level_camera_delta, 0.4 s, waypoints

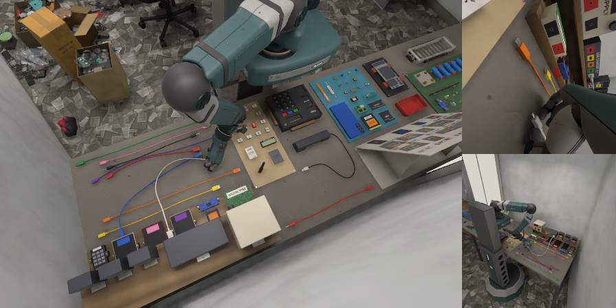R -69 890 333, -53 85 5, -9 0 -100, 9, tips 17 30 106, 18 64 108, 6 43 74. Base. Camera 1690, 3 93 38, 100 -3 0

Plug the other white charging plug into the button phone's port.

R499500499500500500491t500505500i500492500m500500500 B500500500
